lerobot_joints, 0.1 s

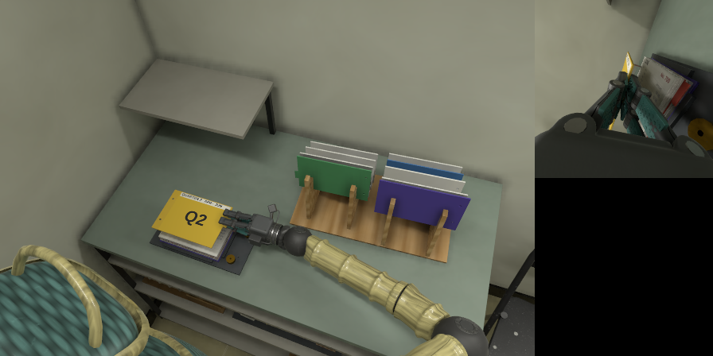R joints 58 34 90 105 -1 -20 -31, 613 194 98, -1 100 1, 0 1 -100, 2. Torso joints 709. Base. Camera 91 -293 1213, 51 31 -80, 39 -92 -11
{"j1.pos": 57.7, "j2.pos": 33.6, "j3.pos": 90.5, "j4.pos": 104.8, "j5.pos": -0.8, "j6.pos": -19.8, "j7.pos": -31.4, "grip.pos": 2, "t1.pos": 708.8, "forward.pos": 0.0, "left.pos": 0.0, "turn_left.pos": 0.0}

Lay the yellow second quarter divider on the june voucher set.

{"j1.pos": 57.5, "j2.pos": 33.6, "j3.pos": 90.6, "j4.pos": 104.6, "j5.pos": -0.8, "j6.pos": -20.0, "j7.pos": -31.5, "grip.pos": 0, "t1.pos": 708.7, "forward.pos": 0.0, "left.pos": 0.0, "turn_left.pos": 0.0}
